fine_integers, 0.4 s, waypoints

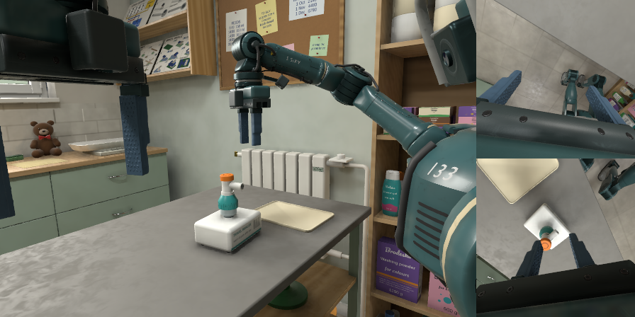R 476 -142 254, 1 1 -100, -80 61 0, 46. L 408 363 284, 0 0 -100, 0 -100 0, 110. Base. Camera 197 522 334, 42 -89 -17, -91 -42 -4
47612,-14196,25435,-13905,28071,90,4561,40809,36283,28435,-31403,9,-14,11000,0,0,0

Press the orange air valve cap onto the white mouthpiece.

done
